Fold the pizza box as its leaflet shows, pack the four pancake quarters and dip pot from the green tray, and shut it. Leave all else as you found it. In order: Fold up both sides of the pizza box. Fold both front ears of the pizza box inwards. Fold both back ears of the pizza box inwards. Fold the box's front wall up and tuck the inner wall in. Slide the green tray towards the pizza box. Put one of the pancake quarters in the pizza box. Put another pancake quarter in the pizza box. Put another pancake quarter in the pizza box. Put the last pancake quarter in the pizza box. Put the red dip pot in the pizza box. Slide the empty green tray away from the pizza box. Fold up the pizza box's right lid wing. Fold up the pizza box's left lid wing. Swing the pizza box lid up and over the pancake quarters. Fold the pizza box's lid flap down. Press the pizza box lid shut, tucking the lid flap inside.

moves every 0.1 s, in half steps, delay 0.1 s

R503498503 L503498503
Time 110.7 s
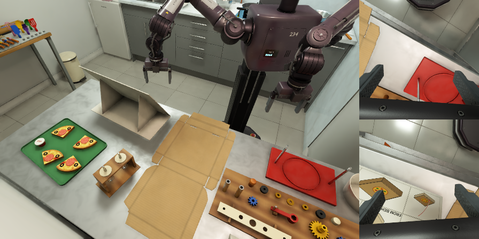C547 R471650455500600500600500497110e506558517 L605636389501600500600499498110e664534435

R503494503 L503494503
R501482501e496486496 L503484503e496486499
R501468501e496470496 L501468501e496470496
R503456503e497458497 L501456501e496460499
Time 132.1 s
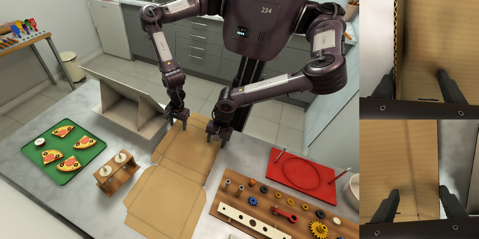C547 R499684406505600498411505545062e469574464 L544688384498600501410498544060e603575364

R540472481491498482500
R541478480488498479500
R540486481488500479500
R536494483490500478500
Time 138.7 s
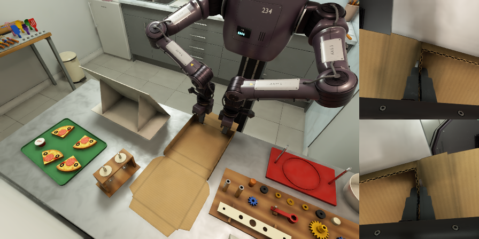C547 R528684416501600500573500568002e475590461 L556684399500600501471500404002e614585363

R471500490501580502500e498508510 L505500469499422498500
R471500494501574502500 L508500470497428499500
R473500500501562502500 L508500476497438499500
R479500501501552502500e495496504 L510500480497448499500
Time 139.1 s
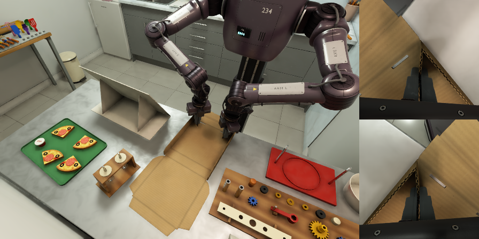C547 R522684414501600500599499516002e474590464 L557684392500600501528501404002e619588363

R486500502501534502500e497486495 L507500488497464499500
R492500502501514502500e500486491 L506500495
R504500503501484502500e503490488 L501500506497516499500
R515500504501456502500 L496500515499544498500
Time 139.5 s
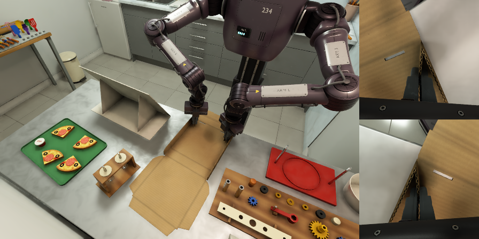C547 R520684414501600500600499497002e473588464 L557684390500600500547500412002e621589363

R526500508501430502500 L495500527500570500500
R531500514501414502500 L498498532498586501500
R529500519501406502500e507486477 L504500536497594499500e471482500
R525500524501408502500e504482480 L509500533497592499500e473480500
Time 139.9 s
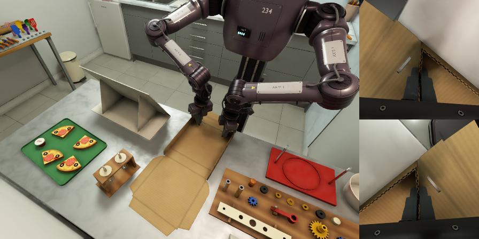C547 R526684415500600500588500548002e474587460 L556684396500600500495500400002e617588363

R518500524501422502500e504486485 L513500527499578498500e482484500
R510500522501440502528 L513500518499562498528
R504500513501464502500 L511500510499536498500
hold
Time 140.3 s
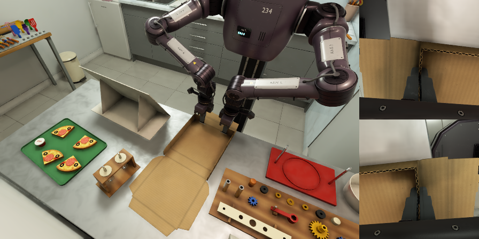C547 R530684419501600499553500585002e475584458 L558684401499600501446500416002e614584363

hold
L501500502497502499500
hold
L501498502
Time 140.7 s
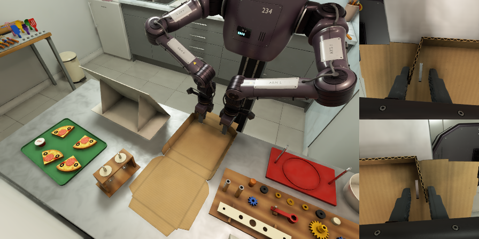C547 R530684419500600500550500586030e475584458 L558684401500600500444500417030e613584363

hold
hold
hold
R500448500501496502512 L500446500500504500512
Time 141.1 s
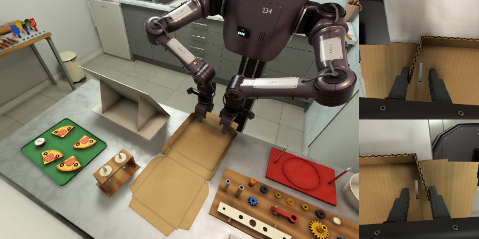C547 R530684419500600500550500586030e475584458 L558684401500600500444500417030e613584363

R492404493503494501500e491428486 L498404492500506500500e501426484
R466428461509498505500e508418465 L490428456e506424484
R437476428515502508500e528440447 L481476418500500500500e518462491
R425500409516504510500e542466440 L475500397502496499500e515484495
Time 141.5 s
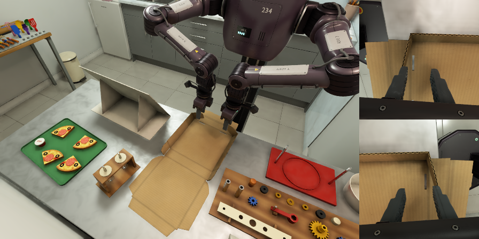C547 R524671414497600504548498587042e474572454 L556670395500600499442499419041e614573361

R424506406517506512500e557472430 L475504392
R426504411517506512500e566482430 L476504399500496500500e500494500
R427502417514506511500e575492435 L477502407498496501500e495498503
R435502434511504510500 L482502420498496501500e490502503
